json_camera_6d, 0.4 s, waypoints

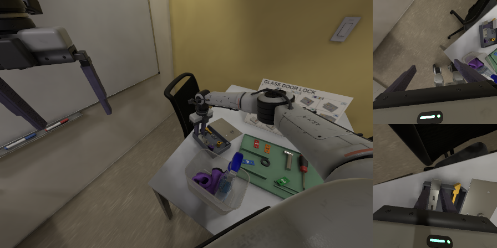R 81 61 771, 0 73 68, 83 -38 41, 34. L -265 -21 300, 0 73 68, 92 -27 29, 128. Base. Head -23 43. Camera 596, 0 -73 -68
{"right": {"position": [0.081, 0.061, 0.771], "rotation": [-0.558, -0.568, 0.605, 0.830, -0.380, 0.409], "gripper": 0.034}, "left": {"position": [-0.265, -0.021, 0.300], "rotation": [-0.391, -0.627, 0.673, 0.920, -0.267, 0.286], "gripper": 0.128}, "base": [0.000, 0.000, 0.000], "head": [-0.401, 0.750]}

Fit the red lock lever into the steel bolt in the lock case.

{"right": {"position": [0.088, 0.037, 0.747], "rotation": [-0.594, -0.550, 0.587, 0.804, -0.405, 0.435], "gripper": 0.034}, "left": {"position": [-0.265, -0.021, 0.299], "rotation": [-0.391, -0.627, 0.673, 0.920, -0.267, 0.286], "gripper": 0.128}, "base": [0.000, 0.000, 0.000], "head": [-0.400, 0.750]}
